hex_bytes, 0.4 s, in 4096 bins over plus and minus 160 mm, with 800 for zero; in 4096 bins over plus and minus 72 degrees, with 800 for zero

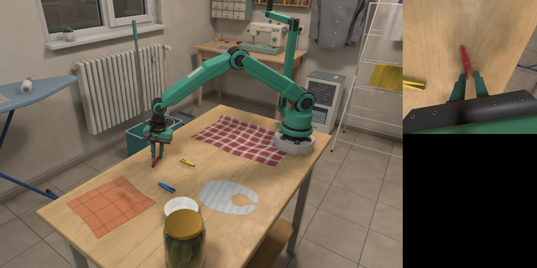R -181 657 1011, -10 99 -2, -99 -10 13, 20. Camera 673, 0 48 88, 100 0 0

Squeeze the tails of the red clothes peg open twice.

8017FF805800800800F15
